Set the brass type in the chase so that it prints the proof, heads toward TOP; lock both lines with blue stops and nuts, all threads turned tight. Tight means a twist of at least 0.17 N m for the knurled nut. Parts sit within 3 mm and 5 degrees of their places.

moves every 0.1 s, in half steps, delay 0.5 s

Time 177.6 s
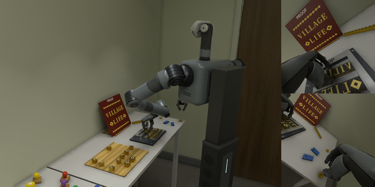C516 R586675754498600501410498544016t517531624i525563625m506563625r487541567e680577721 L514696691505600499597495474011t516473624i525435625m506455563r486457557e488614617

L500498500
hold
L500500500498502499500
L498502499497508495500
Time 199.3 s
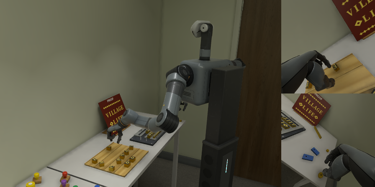C516 R586675754498600501410498544016t517531624i525563625m506563625r487541567e680577721 L459685618498600502594503467020t517479623i526428625m506456574r487460567e532616536

L454510440
L470516461500502500500
L486516483
L497510495
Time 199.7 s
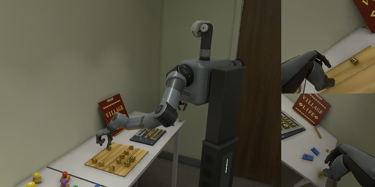C516 R586675754498600501410498544016t517531624i525563625m506563625r487541567e680577721 L445685600498600502593503464020t517479623i526428625m506456574r487460567e528605531

hold
hold
hold
hold
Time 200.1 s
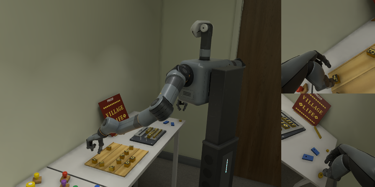C516 R586675754498600501410498544016t517531624i525563625m506563625r487541567e680577721 L435687587497600502592503462020t517479623i526428625m506456574r487460567e523599529

L498516499
L498532499
L498540499
L498540499
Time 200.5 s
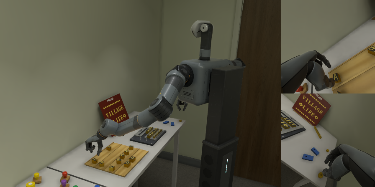C516 R586675754498600501410498544016t517531624i525563625m506563625r487541567e680577721 L434688587497600502592503462020t517479623i526428625m506456574r487460567e522599530

L498532499
L500524500
hold
hold
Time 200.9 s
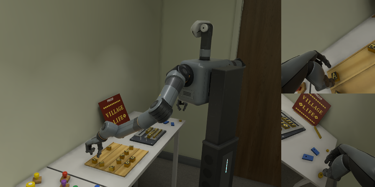C516 R586675754498600501410498544016t517531624i525563625m506563625r487541567e680577721 L434692586497600502592503461020t517479623i526428625m506456574r487460567e523602531

L500500500
Lt500495500i499505500
hold
Lt500495500
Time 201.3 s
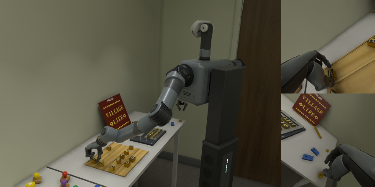C516 R586675754498600501410498544016t517531624i525563625m506563625r487541567e680577721 L434699586497600502592503461020t517479623i526428625m506456574r487460567e523607534

Lt500496500i499505500
Lt500496500i499505500
Lt500501500i499505500
Lt501498499i500503499
Lt501493498i499506498m500500498r500500498
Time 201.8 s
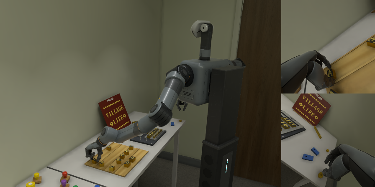C516 R586675754498600501410498544016t517531624i525563625m506563625r487541567e680577721 L434699586497600502592503461015t517476623i525432625m506456574r487460567e523608534

Lt501488497i499508497m500500497r500500497
hold
Lt501489498i499509497m500500497r500500497
Lt502490498m500500497r500500497
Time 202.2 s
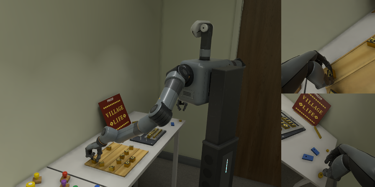C516 R586675754498600501410498544016t517531624i525563625m506563625r487541567e680577721 L434699586497600502592503461012t516474624i525435625m506456574r487460567e523608534

Lm500500497
Lt503490498m500500497r500500497
hold
L500492500m500500497r500500497
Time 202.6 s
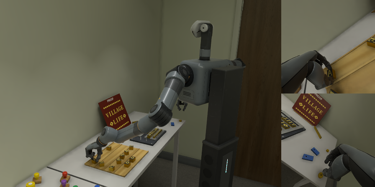C516 R586675754498600501410498544016t517531624i525563625m506563625r487541567e680577721 L434699586497600502592503461010t516473623i525436625m506456572r487460564e523608534

L500478500
L505460504i499510497m500500497r500499498
L509440511498498499500
L524438531
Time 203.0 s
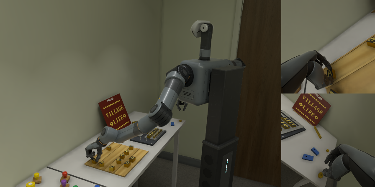C516 R586675754498600501410498544016t517531624i525563625m506563625r487541567e680577721 L434699586497600502592503461010t516472623i525436625m506456568r487460561e523608534

L545456556498496499500m500499499r500499499e512494492
L558478574500496497500e519520503
L562494581500496497500e518538513
L564500582498496499500e515546520
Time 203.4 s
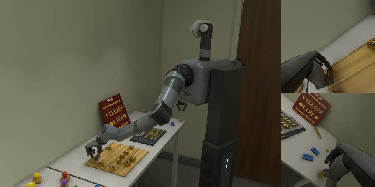C516 R586675754498600501410498544016t517531624i525563625m506563625r487541567e680577721 L434695587497600502592503462010t516472623i525436625m506456565r487459558e523605532

L564502582497494497500
L564502582
L564502585500496497500
L564502585500496497500
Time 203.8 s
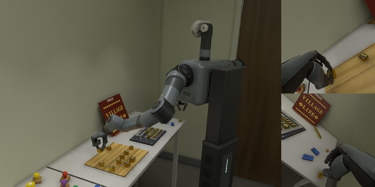C516 R586675754498600501410498544016t517531624i525563625m506563625r487541567e680577721 L443685597498600501593502464010t516472623i525436625m506455564r487458557e526603530

L564500582500496497500e498548543
L564500582500496497500e497548547
L564502582498496496500e499550554
L564502582498496496500e501550561
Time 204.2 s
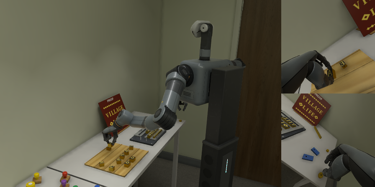C516 R586675754498600501410498544016t517531624i525563625m506563625r487541567e680577721 L456685615500600499595500467011t516472623i525436625m506455564r487458557e529614535

L564502582500494497500e503548565
L564502582500494497500e505546569
L564502582500496497500e506542573
L564502582500496497500e508538577
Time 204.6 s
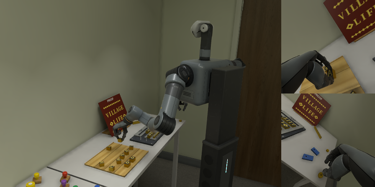C516 R586675754498600501410498544016t517531624i525563625m506563625r487541567e680577721 L470686633501600499596498471011t516472623i525436625m506455564r487458557e529625544

L564502582500496497500e511534580
L564502582498496496500e513530584
L566502584498496496500e515524585
L562504581500496497500e517518582
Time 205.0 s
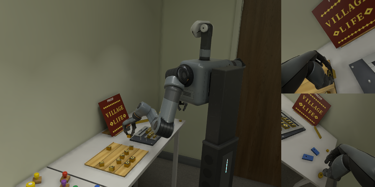C516 R586675754498600501410498544016t517531624i525563625m506563625r487541567e680577721 L484686651503600498597496475011t516472623i525436625m506455564r487458557e530635558

L556512573500496497500e518514575
L543520554e515508557
L526524532500498500500e500502531
L508520512e488498511
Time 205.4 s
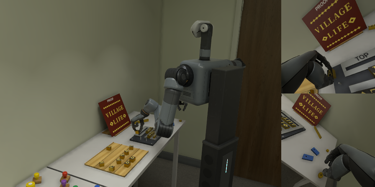C516 R586675754498600501410498544016t517531624i525563625m506563625r487541567e680577721 L498687669505600497597494478011t516472623i525436625m506455564r487458557e532643575

L502510501
L498500499501500498500
hold
hold
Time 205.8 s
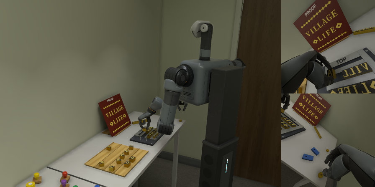C516 R586675754498600501410498544016t517531624i525563625m506563625r487541567e680577721 L510689684507600496598493480011t516472623i525436625m506455564r487458557e536646591

L502500501
L503502503500504500500
L505506504
L503508503
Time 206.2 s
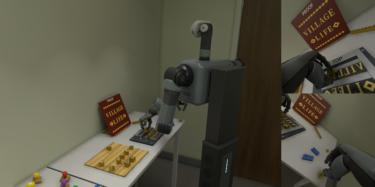C516 R586675754498600501410498544016t517531624i525563625m506563625r487541567e680577721 L511692686507600497598493481011t516472623i525436625m506455564r487458557e535646593

L502510501503500500500
L500510500
L500510500500500500500
L499508502
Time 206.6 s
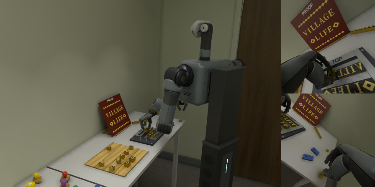C516 R586675754498600501410498544016t517531624i525563625m506563625r487541567e680577721 L512692686507600497598493480011t516472623i525436625m506455564r487458557e534646593

L499508504
L500508503502500504500
L502512501505500509500
L503512500505500512500
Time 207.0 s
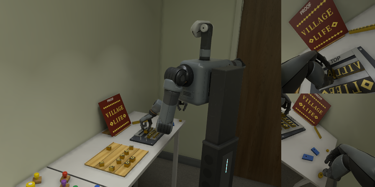C516 R586675754498600501410498544016t517531624i525563625m506563625r487541567e680577721 L512694687507600498598493479011t516472623i525436625m506455564r487458557e535646592

L503510500505500512500
L501508498505500509500
L500504500
hold
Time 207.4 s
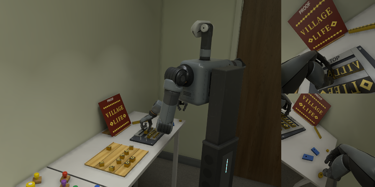C516 R586674754498600501410498544016t517531624i525563625m506563625r487541567e680577721 L512696687506600498598494479011t516473623i525437624m506455564r487458557e535646593

hold
L499500502
hold
hold
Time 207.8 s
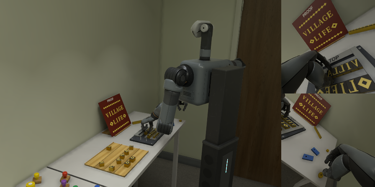C516 R586674754498600501410498544016t517531624i525563625m506563625r487541567e680577721 L513698687498600502598503479011t516473624i525437624m506455564r487458557e535646591

hold
L500500500t504489498i499508498r500499500
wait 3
Lt503490498i499507498
Lt501496499i500503499
Lt500501500i500499500
Li500499500
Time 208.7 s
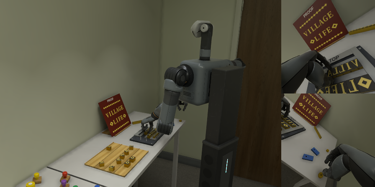C516 R586675754498600501410498544016t517531624i525563625m506563625r487541567e680577721 L513698687497600502598503479012t516474624i525436625m506455564r486457557e535646591

Lt500502500i500498500
Lt500502500i500498500
Lt500503500i500497500
Lt501503500
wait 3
Lt500502500
hold
Lt500503500
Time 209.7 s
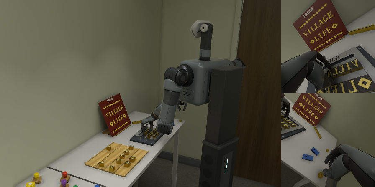C516 R586675754498600501410498544016t517531624i525563625m506563625r487541567e680577721 L513698687497600502598503479017t516477624i525432625m506455564r486457557e535646591

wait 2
L500488500
L498474496
L491458479500516500500m500500501
L482446462500534500500i500497500m500501505r500502504
L470458439502550501500i500496500m500502507r500501505
L463478422502560501500t500499500m500501507r500501505e432446375
L463492414500564500500m500500506r500501505e425422369
L461496413500564500500m500499504r500501505e425402377
